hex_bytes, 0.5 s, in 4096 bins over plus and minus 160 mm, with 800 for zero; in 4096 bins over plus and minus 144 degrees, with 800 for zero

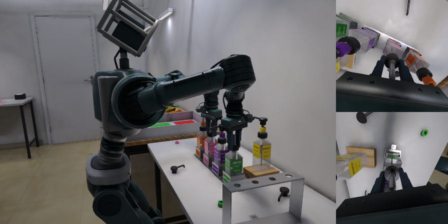R 256 355 954, 0 100 0, -80 0 -60, 36. L 199 359 1155, 1 100 0, -45 0 89, 36. Base. Camera 524, -1 21 98, 100 4 0

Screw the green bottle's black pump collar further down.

8027FF8047FC7FB928FFD8007FE805801800803C1A800800800
